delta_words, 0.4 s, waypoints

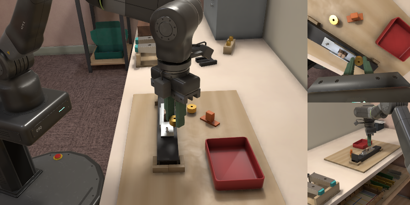R 27 398 558, -1 100 0, 62 0 -79, 24. Camera 482, -3 53 85, 100 6 0

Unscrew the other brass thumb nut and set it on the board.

R right 45 down 38 away 10 cw 1 close 6
